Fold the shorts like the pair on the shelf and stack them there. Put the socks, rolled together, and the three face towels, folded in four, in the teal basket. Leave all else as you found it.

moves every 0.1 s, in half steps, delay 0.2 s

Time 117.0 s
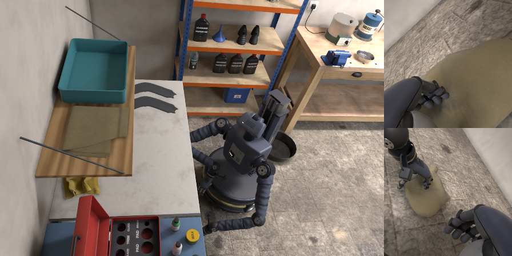C548 R587999547500600500438500421059t515510624i521584625m504584625r488585622l473587609e536943613 L573999480491600499599509512088t515505625i521402625m504402625r488401622l472401605e669960478

L500506500
hold
Lm500499499r500501500
hold
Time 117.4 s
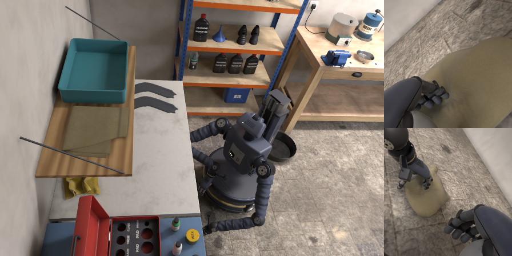C548 R587999547500600500438500421059t515510624i521584625m504584625r488585622l473587609e536943613 L573999480491600498599509512088t515505625i521402625m504401625r488401622l472401605e669961478

hold
hold
Lm500500501
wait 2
Lt500498500i500504500m500503500r500502500l500498499
L498504500t500490500i500512500m500511500r500511500l501505502
Lt500489500i500513500m500512500r500512500l501506503
L498504500t500490499i500513500m500512500r500512500
L498504500t500490499i500513500m500512500r500512500l500509503
L496504501t500489500i500513500m500512500r500512500l500510502
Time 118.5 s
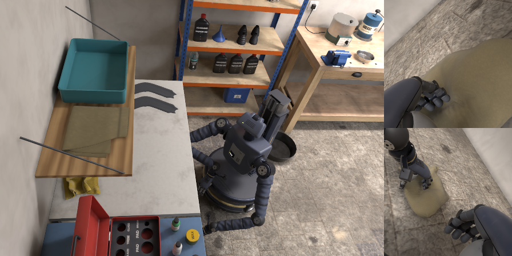C548 R587999547500600500438500421059t515510624i521584625m504584625r488585622l473587609e536943613 L573999479491600498599509512069t515495625i521412625m504411625r488411622l473405607e669961478

L498506500t500488500i500512500m500512500r500512500l500512501
L498508500t500489500i500512500m500512500r500512500l500511500
L498508500t500491500i500507500m500507500r500510500l500510500
Lt500492500i500505500m500505500r500505500l500510500
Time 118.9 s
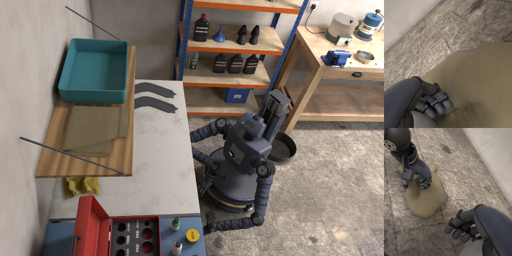C548 R587999547500600500438500421059t515510624i521584625m504584625r488585622l473587609e536943613 L571999479491600499599509512044t515483624i521424625m504425625r488423622l473418609e667961478

L500508500t500498500i500505500m500504500r500504500l500504500
L500508500t500497500l500504500
L498508500t500496499i500504499m500501499r500505500l500505500
Lt501479495i500511497m500505498r500505500l500506500
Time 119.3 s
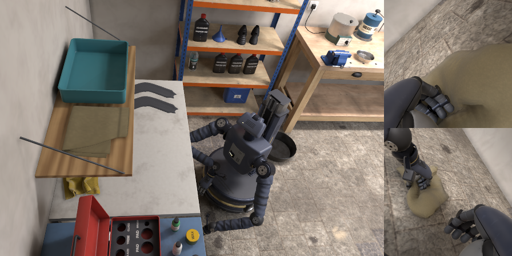C548 R587999547500600499438500421059t515510624i521584625m504584625r488585622l473587609e536943613 L570999479491600498599509512032t515477624i521429626m504430625r488431622l473428609e666961479

L500508502t503467488i500517494m500509497
L498508502t503472490i500515496m500508498
L498506500t502485494r500504499l500503500
L498506500t501495499i500505500m500502501
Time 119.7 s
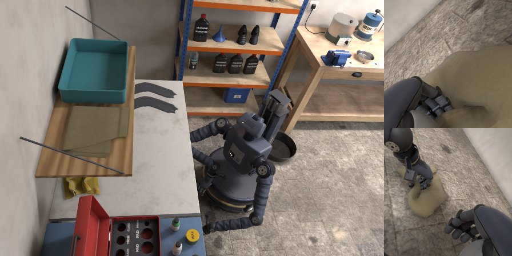C548 R587999547500600500438500421059t515510624i521584625m504584625r488585622l473587609e536943613 L570999479491600498599509512008t516460620i521438623m504436623r488435622l472434610e665961479

L496506501t500499500i500503500r500504500l500503500
L496506501t500501501i500502500m500501501r500504500l500503500
L496506501t500501501i500501500r500504500
L496506501t500501501i500499501
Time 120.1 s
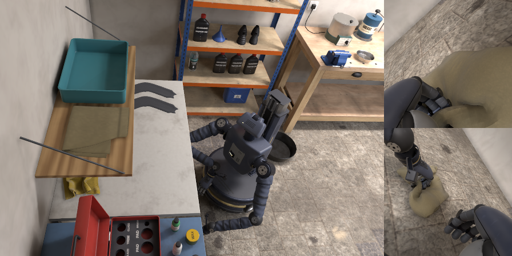C548 R587999547500600499438500421059t515510624i521584625m504584625r488585622l473587609e536943613 L569999479491600499599509512009t515463622i521439624m504438624r488437622l472437609e665961479

L496506501t500501501r500503500l500501500
Lt500501500l500501500
Lr500502500
Ll500501500
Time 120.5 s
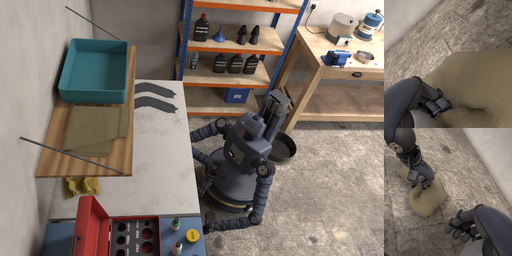C548 R587999547500600499438500421059t515510624i521584625m504584625r488585622l473587609e536943613 L568999479491600498599509512013t515468624i521441624m504440624r488441622l472439609e664961479

Lt500499500i500497501
hold
Lt500498500
Lt501488497i500502499m500501500
L500504502t502477492i500508497m500504499
Lt504467486i499514495m500506498
Lt504470486m500506498r500502500l500501500
Li499514495m500507498
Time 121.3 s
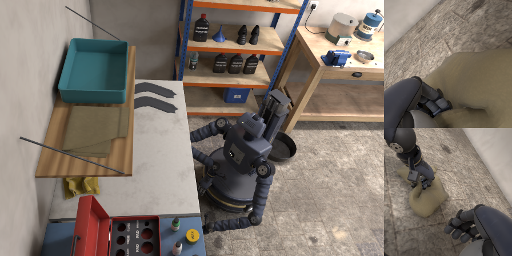C548 R587999547500600500438500421059t515510624i521584625m504584625r488585622l473587609e536943613 L568999479491600498599509512008t515464623i521442623m504441624r488441622l472440609e664961479

L500506500t504472486i500515494r500504499l500502500
Lm500508497
Lt504471486i499516494r500504499l500502500
Lm501508497
L500506502m501508497r500504499
Lt504470486i499516494l500501500
Lm500509497
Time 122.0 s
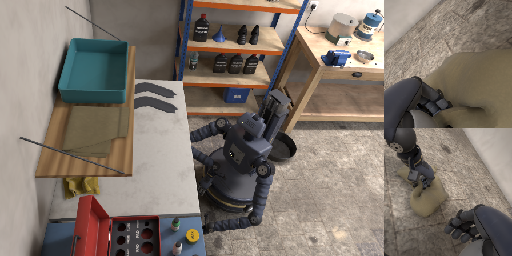C548 R587999547500600499438500421059t515510624i521584625m504584625r488585622l473587609e536943613 L568999479491600498599509512005t515463623i520442624m504442624r487443622l472444609e664961479

Li499517494
Lt504469485r500504499l500501500
Li500517493m501509496l500502500
Lt505468484i500518493m501509496r501504499
L500498500500500500500r501504499
L500492502
L502482502t505467484m501509496r500504499
L502458500
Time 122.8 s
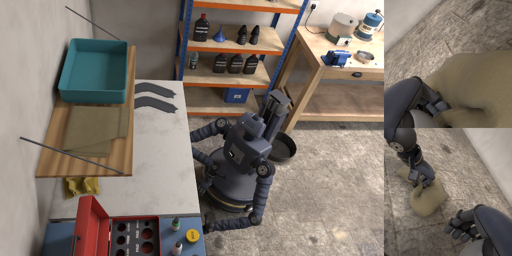C548 R587999547500600500438500421059t515510624i521584625m504584625r488585622l473587609e536943613 L568999479491600498599509511005t514463623i518443625m504443625r487445622l472446609e664960478

L502438502502500500500l501501500
L504430499i502519492m500510496r500503499
L506430499
L506428499t505467484
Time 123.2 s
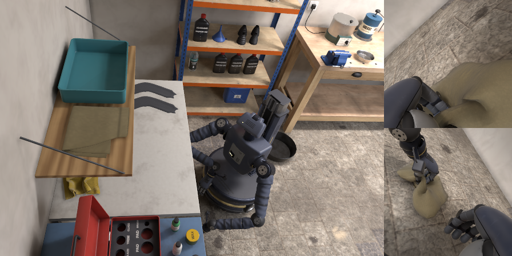C548 R587999547500600500438500421059t515510624i521584625m504584625r488585622l473587609e536943613 L569999479491600499599509511004t515462623i519442625m504444625r487446622l473446610e669956474

L508430499r501503499
L509432496l500501500
L511432496
L513432496i496520491r500503499
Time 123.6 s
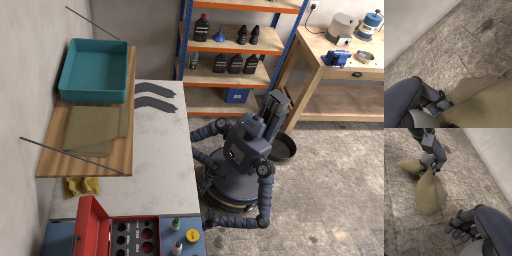C548 R587999547500600500438500421059t515510624i521584625m504584625r488585622l473587609e536943613 L571999479491600499599509512004t517462624i524443626m503444625r487446622l473447609e674950469

L515430495e520460476
L515430495e518460478
L514432498e519462480
L514432498
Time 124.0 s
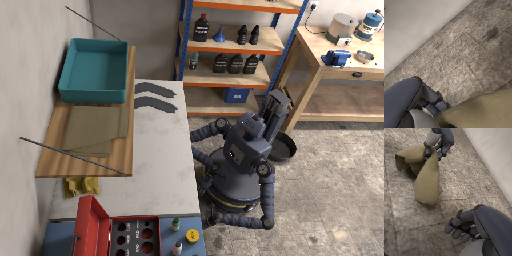C548 R587999547500600500438500421059t515510624i521584625m504584625r488585622l473587609e536943613 L574999478491600499599509512004t515462624i518442625m503444625r487448622l473448609e679942465

L513432496
L513432496
L514432498
L514430498
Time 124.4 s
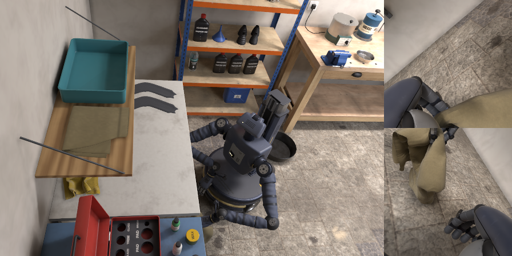C548 R587999547500600500438500421059t515510624i521584625m504584625r488585622l473587609e536943613 L577993477491600499599509512004t515462624i517442625m503444625r487448622l473448609e683935461

L514432498
L513432496
L515432495
L515432495
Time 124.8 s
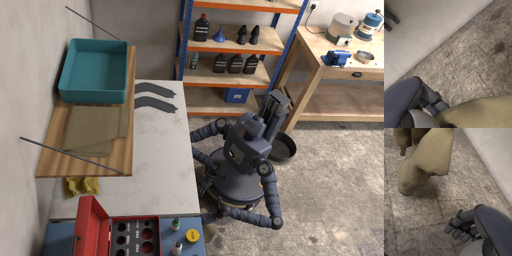C548 R587999547500600500438500421059t515510624i521584625m504584625r488585622l473587609e536943613 L580979477491600499599509511004t515462624i517442625m503444625r487448622l473448609e686928459

L514438498
L510456500
L506474499
L502488500
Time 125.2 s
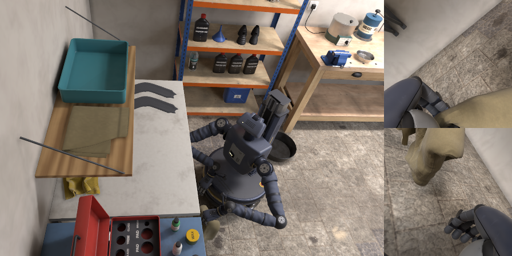C548 R587999547500600500438500421059t515510624i521584625m504584625r488585622l473587609e536943613 L583967476491600499599509512004t515462624i517442625m503444625r487448622l473448609e689923458

hold
hold
hold
hold
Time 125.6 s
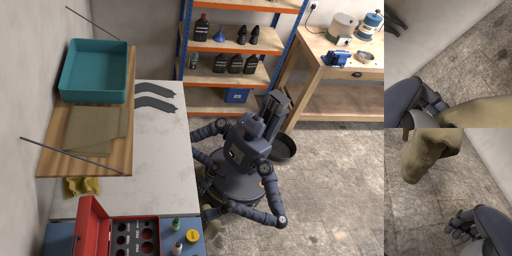C548 R587999547500600500438500421059t515510624i521584625m504584625r488585622l473587609e536943613 L583965476491600499599509511004t515462624i517442625m503444625r487448622l473448609e689923458

hold
hold
hold
hold
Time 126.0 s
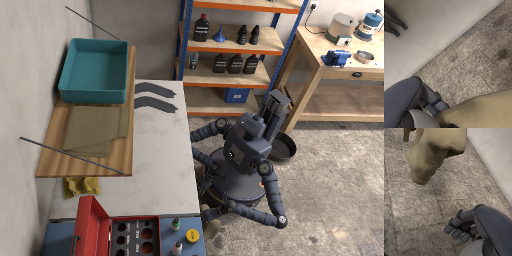C548 R587999547500600500438500421059t515510624i521584625m504584625r488585622l473587609e536943613 L583965476491600499599509511004t515462624i517442625m503444625r487448622l473448609e689923458

hold
hold
hold
hold
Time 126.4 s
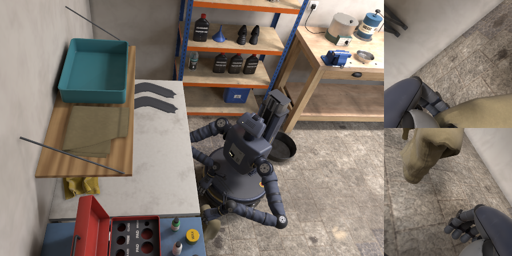C548 R587999547500600500438500421059t515510624i521584625m504584625r488585622l473587609e536943613 L583965476491600499599509511004t515462624i517442625m503444625r487448622l473448609e689923458

hold
hold
Re505510507
Re517534525
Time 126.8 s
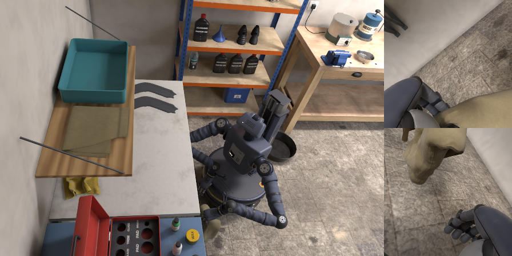C548 R587999547500600500438500421059t515510624i521584625m504584625r488585622l473587609e536943613 L583965476491600499599509511004t515462624i517442625m503444625r487448622l473448609e689923458

Re530556541
R500500500e539564548
Re545562545
Re550560542
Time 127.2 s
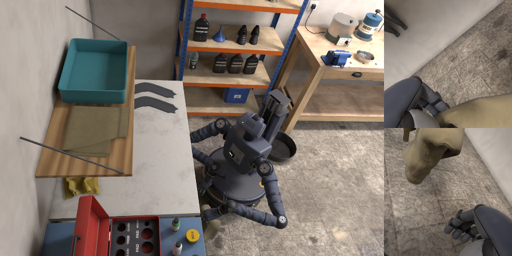C548 R587999547501600500439500421060t515510624i521584625m504584625r488585622l473587609e541953621 L583966476491600499599509511004t515462624i517442625m503444625r487448622l473448609e689923458

Re554556541
Re558552538
Re561550534
Re566550531
